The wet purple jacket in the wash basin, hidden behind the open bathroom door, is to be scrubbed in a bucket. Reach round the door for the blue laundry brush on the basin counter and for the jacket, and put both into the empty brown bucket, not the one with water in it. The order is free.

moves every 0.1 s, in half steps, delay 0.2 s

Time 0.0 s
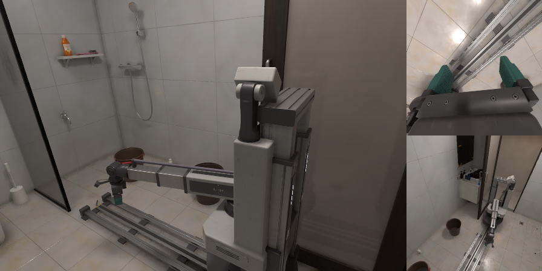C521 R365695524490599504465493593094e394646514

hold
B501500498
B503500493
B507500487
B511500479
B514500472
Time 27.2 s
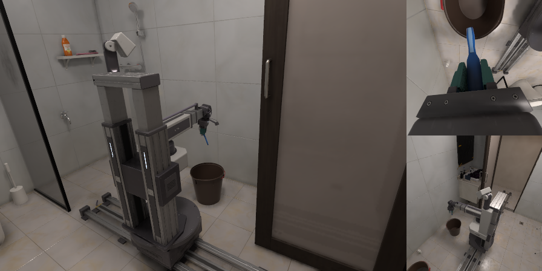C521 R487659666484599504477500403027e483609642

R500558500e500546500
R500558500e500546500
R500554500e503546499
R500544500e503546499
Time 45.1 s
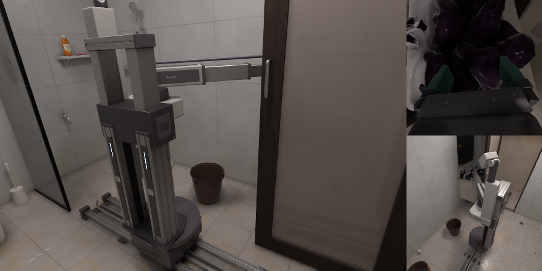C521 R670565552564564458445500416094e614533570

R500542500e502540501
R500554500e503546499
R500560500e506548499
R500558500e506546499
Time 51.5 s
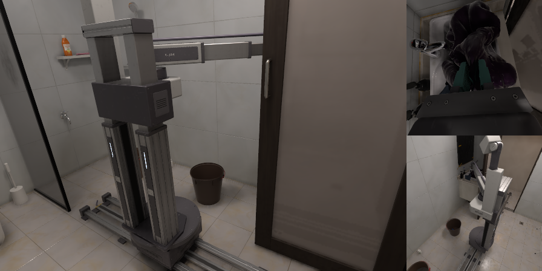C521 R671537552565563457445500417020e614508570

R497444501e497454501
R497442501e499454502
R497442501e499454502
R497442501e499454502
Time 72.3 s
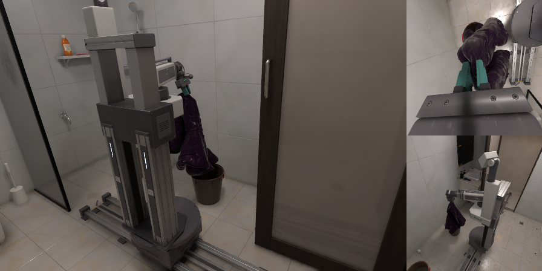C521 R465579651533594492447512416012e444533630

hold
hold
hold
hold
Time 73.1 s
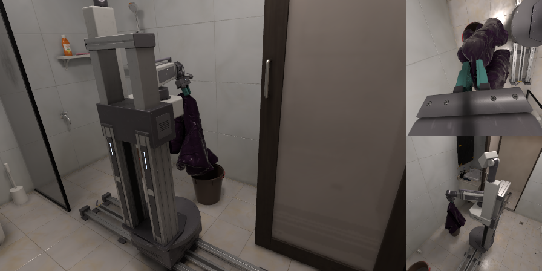C521 R465579651533594492447512416012e444533630

hold
hold
hold
hold
hold
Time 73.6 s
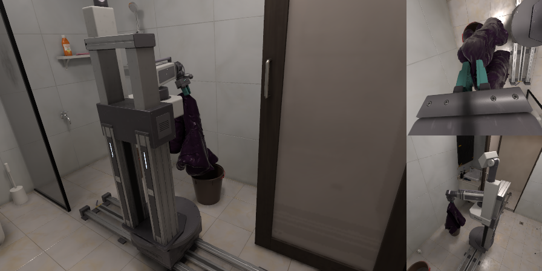C521 R465579651533594492447512416012e444533630

hold
hold
hold
hold
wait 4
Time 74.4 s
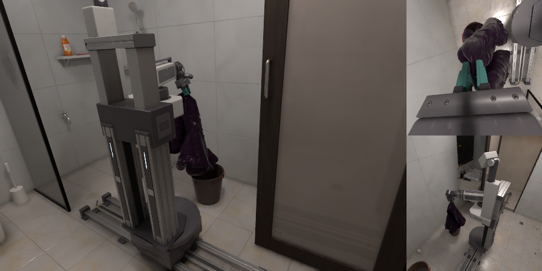C521 R465579651533594492447512416012e444533630

hold
R527500517
R555500533
R571500541
R570500538
R571500534
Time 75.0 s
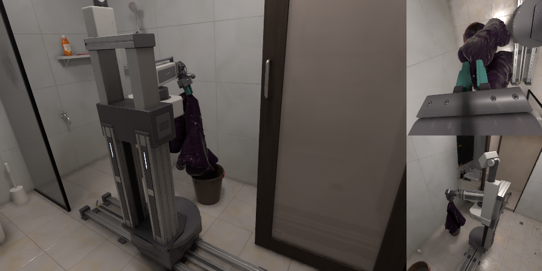C521 R470579655533594492447511416012e449533634

R573500531
R574498529
R574498526
R574498522
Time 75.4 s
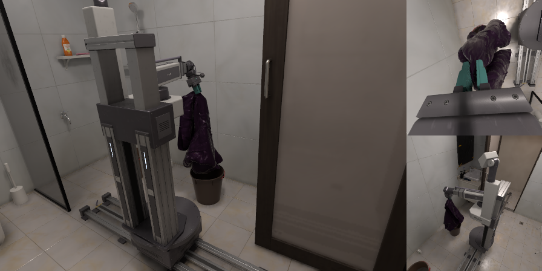C521 R486579662533594492447511416012e462533642

R576500518
R577500517
R577500514
R567498510
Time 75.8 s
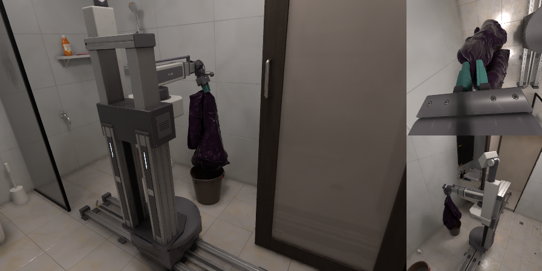C521 R502579667533594492447511416012e475533648

R555498507e547506511
R531498503e527506506
Re511508502
R498498499
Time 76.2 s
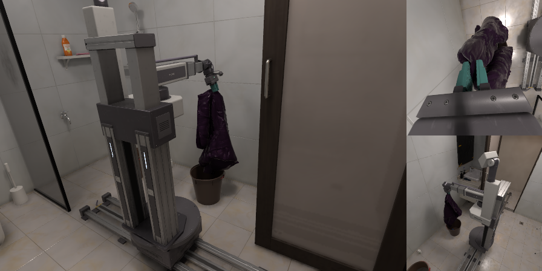C521 R516579669533594492447511416012e488533651

hold
hold
hold
hold
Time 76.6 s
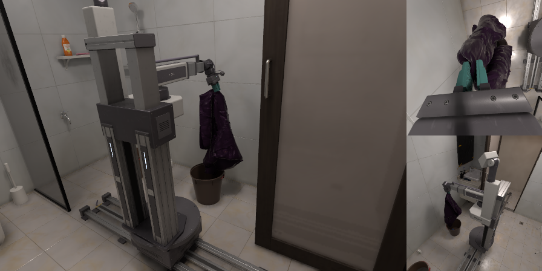C521 R518579669534594492447512416012e489533651

hold
R498502499e496510502
R500508500e496518502
R500520500e499526502
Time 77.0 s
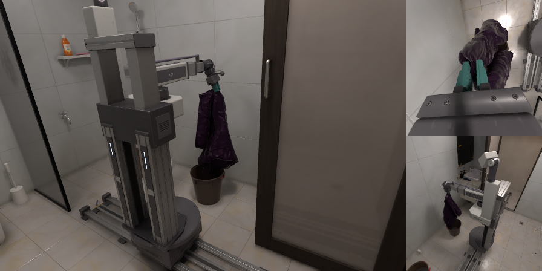C521 R518579669533594492447512416012e489533651

R498532499e499534502
R498544499e500540500
R497552501e502546501
R497552501e502548501
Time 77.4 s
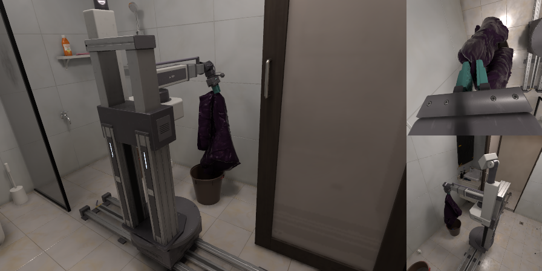C521 R518583669533594492447512416012e489537651

R498552499e502546501
R498552499e502546501
R500552500e502546501
R500552500e501546503
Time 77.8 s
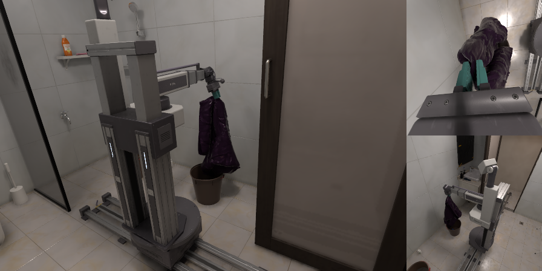C521 R517593669533594492447512416012e489547651

R500554500e502546501
R498552499e500546500
R497552501e499546502
R497554501e499546502
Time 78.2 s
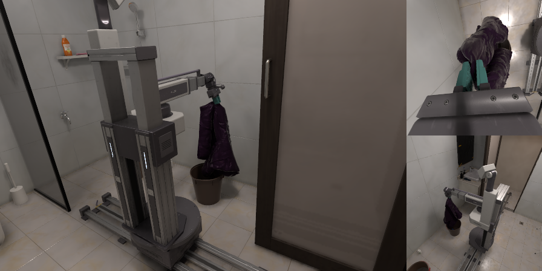C521 R518603669533594492447512416012e489557651

R500554500e502546501
R500554500e502546501
R498552499e500546500
R498554499e500546500
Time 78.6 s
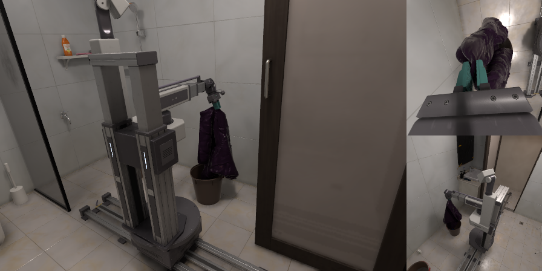C521 R518613669533594493447512416012e489567651

R500552500e500546500
R500550500e499546502
R498542499e496546502
R498530499e496534502
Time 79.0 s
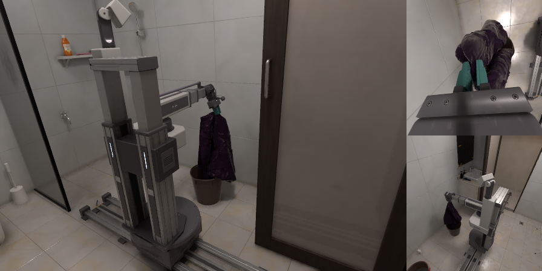C521 R518623669533594493447512416012e489577651

R500514500e499518502
Re501506503
hold
hold
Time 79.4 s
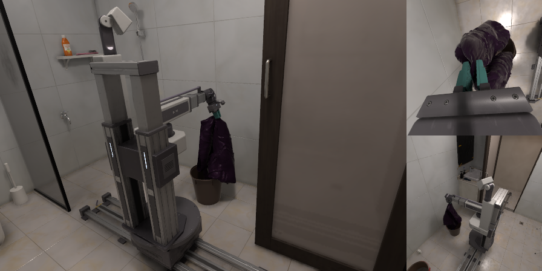C521 R518629669533594492447512416012e489583651

hold
hold
hold
hold
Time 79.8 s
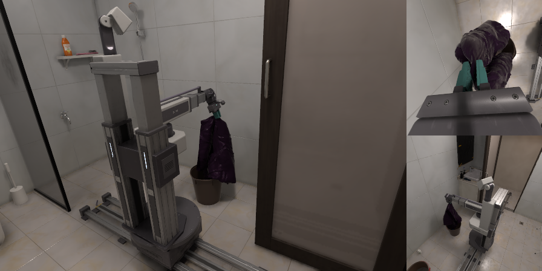C521 R518629669533594492447512416012e489583651

hold
hold
hold
hold
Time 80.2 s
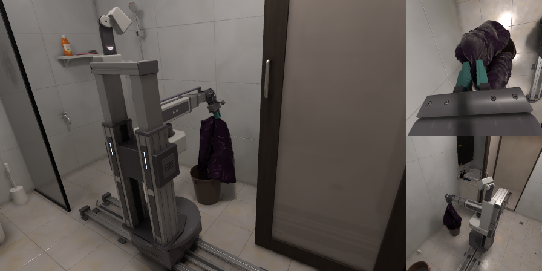C521 R518629669533594492447512416012e489583651

hold
hold
hold
hold
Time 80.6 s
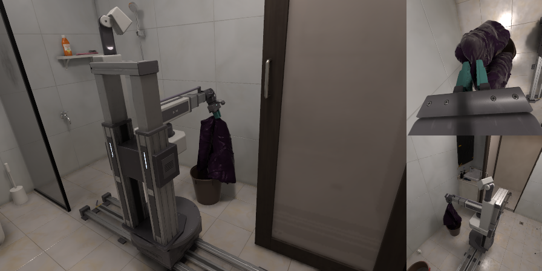C521 R518629669533594492447512416012e489583651

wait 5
R471502500501500503500
R445502500
R432502499501500506500
R433504497
R431504496503500507500
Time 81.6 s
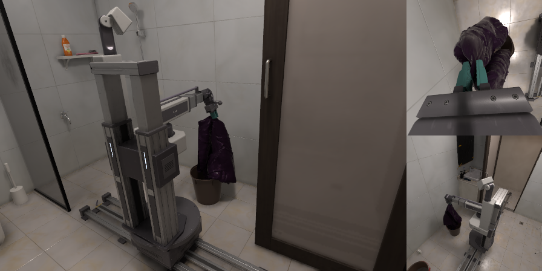C521 R511629669532594493447512416012e485583651

R429502495502500508500
R432502492
R434502491500500507500
R440502490
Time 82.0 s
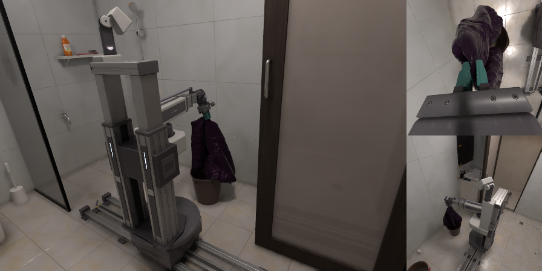C521 R496630669529596494447510416012e474583649

R452502490501500506500
R471502493
R489500498
R497500501501500503500
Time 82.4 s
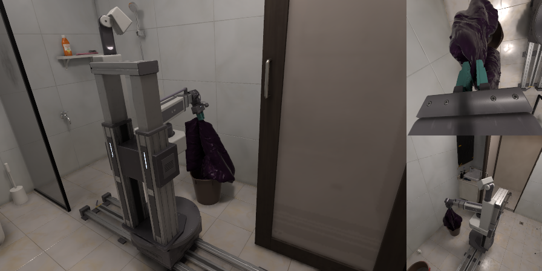C521 R485630667526596494447509416012e465583646

hold
hold
hold
hold
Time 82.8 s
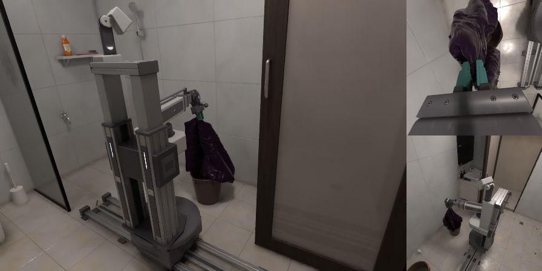C521 R485630666525597494446509416012e464583646

hold
R500504500e499508502
R500512500e499518502
R498526499e499528502
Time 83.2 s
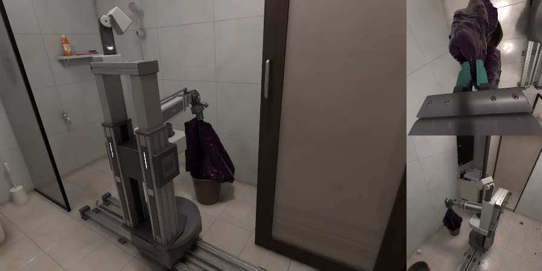C521 R485630667525597494446509416012e464583646

R498538499e500538500
R498550499e502544501
R500554500e502546501
R500558500e502548501
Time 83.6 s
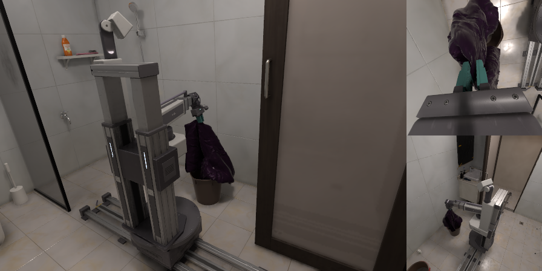C521 R485636666525597494446509416012e464588646

R500556500e501546503
R500556500e501546503
R500556500498500499500e499546502
R500558500e501546503
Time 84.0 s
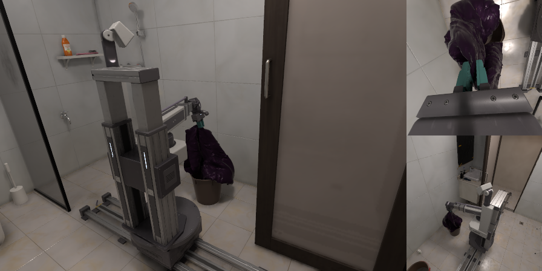C521 R485646666524597494446509416012e465598645

R500556500e499546502
R500556500e500546500
R500556500e498546499
R498558499e500546500
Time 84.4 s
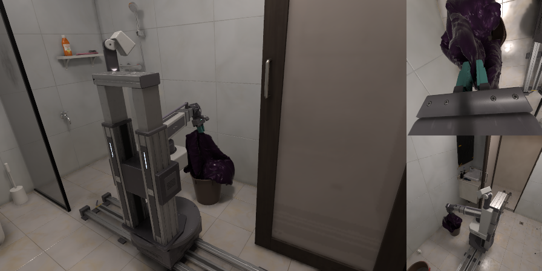C521 R485656666524597494447508416012e465608646

R498556499e498546499
R500554500e500546500
R500550500e499546502
R500540500e497542501
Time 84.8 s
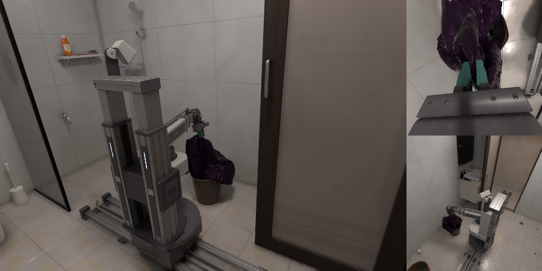C521 R485666666524597494447508416012e465618646

R499524502e497526501
Re499510502
hold
hold
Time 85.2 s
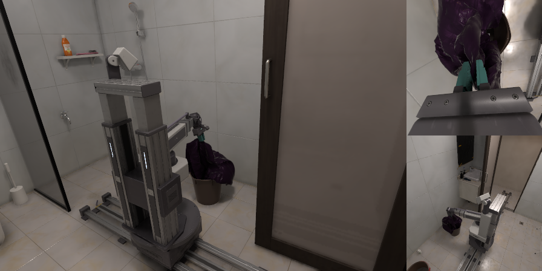C521 R485673667525597494447508416012e464626646

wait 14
R500496500
R500486500e498488499
R500474500e498476499
R500460500e498462499
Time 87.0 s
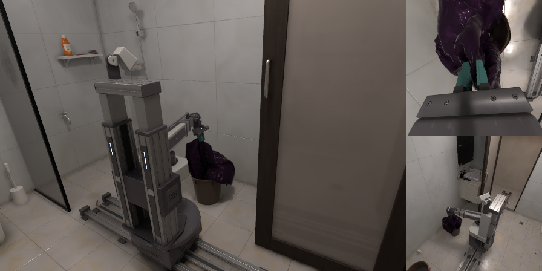C521 R485672667525597494447508416012e464626646

R500450500e498456499
R500438500e496452500
R500436500e496452500
R498438499e496454500
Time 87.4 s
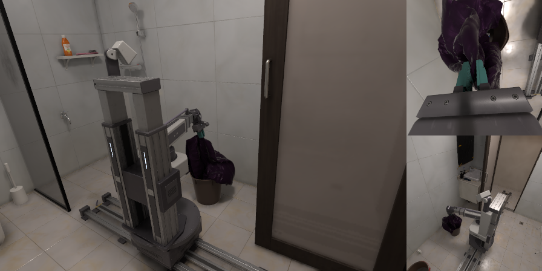C521 R485664667525597494447508416012e464619646

R498438499e498454499
R500440500e498454499
R500438500e500454500
R500438500e498454499
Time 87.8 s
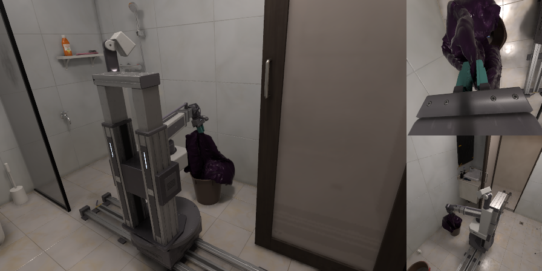C521 R485654667526596493447509416012e464608646

R498438499e498454499
R500438500e498454499
R498440499e498454499
R500440500e500454500
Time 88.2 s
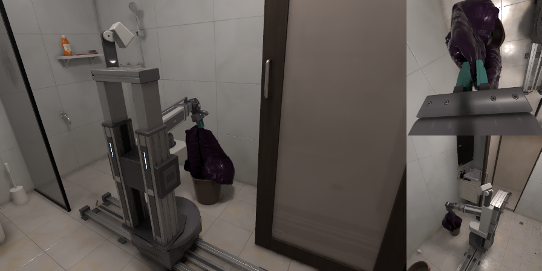C521 R485644667527596493447509416012e464598646

R498448499e501454498
R498460499e501462498
R498476499e501480498
Re500498500
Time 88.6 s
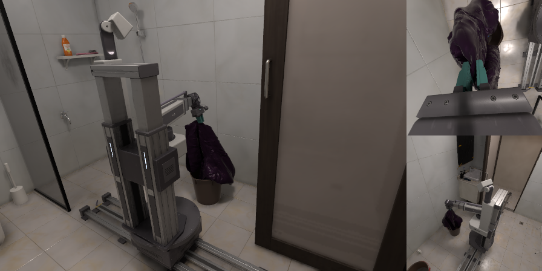C521 R485634666526596493447508416012e464588646

hold
hold
hold
hold
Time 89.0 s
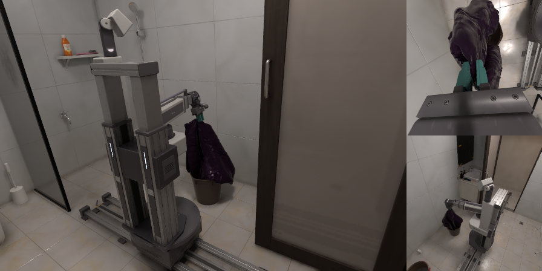C521 R485633666525597494447508416012e464585646

hold
R521498501501500498500
R544498502
R556498502499500497500
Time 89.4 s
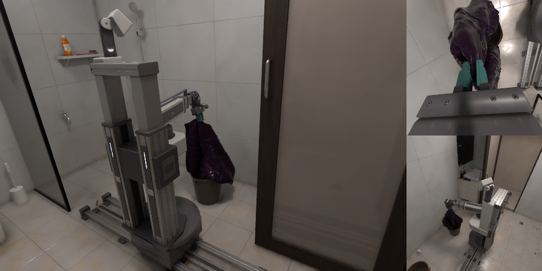C521 R485633666525597494447508416012e464585646

R554498501500500496500
R553498499500500496500
R554498497500500496500
R554498497499500494500
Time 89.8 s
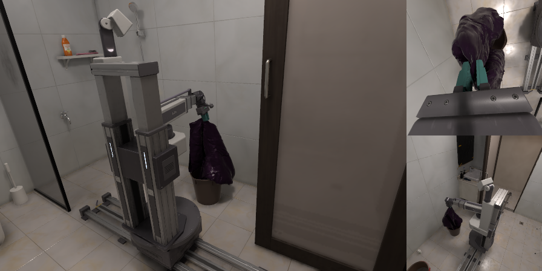C521 R496632667528596494447510416012e472585647

R554496497499500494500
R555496495499500494500
R552496493
R548498493500500496500
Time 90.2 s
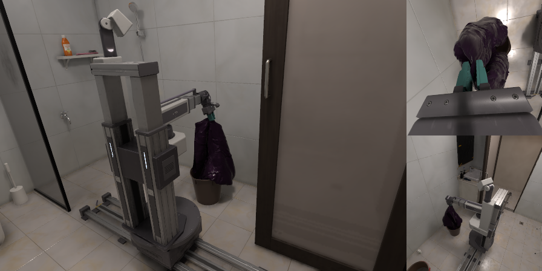C521 R508632666530595493447511416012e480586647

R539498494500500496500
R521498497
R508500498499500497500
R501500498
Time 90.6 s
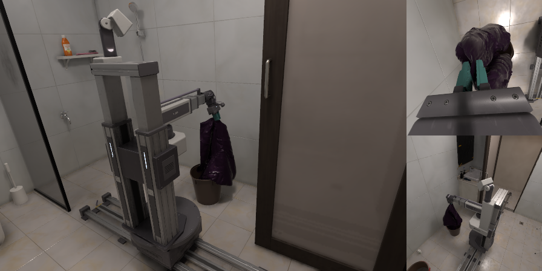C521 R517631665532594493447512416012e488585647

hold
hold
hold
hold
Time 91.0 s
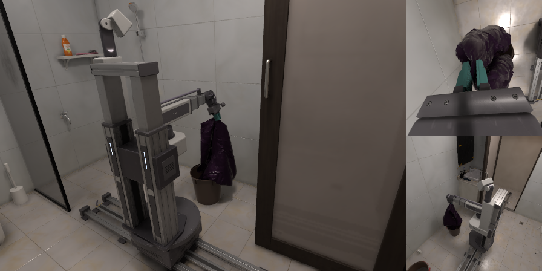C521 R517632665533594492447512416012e488586647

hold
hold
hold
hold
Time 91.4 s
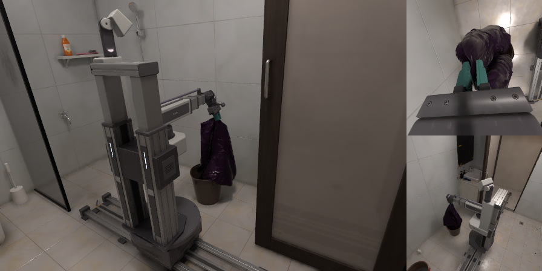C521 R517632665533594492447512416012e488586647

hold
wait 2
R500506500e497512501
R500522500e497526501
R500538500e500538500
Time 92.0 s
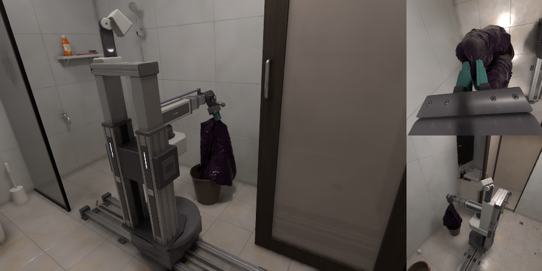C521 R517632665533594492447512416012e488586647

R498552499e503546499
R498556499e503548499
R500556500e502546501
R500554500e502546501
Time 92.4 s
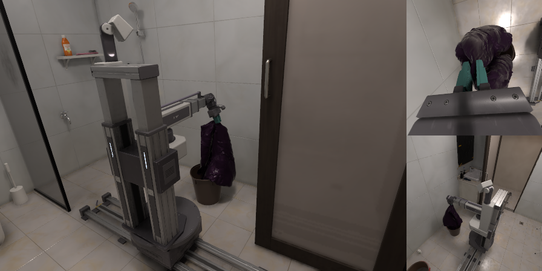C521 R517638665533594493447512416012e489592647

R500554500e500546500
R500550500e497546501
R500536500e496540502
Re497520501
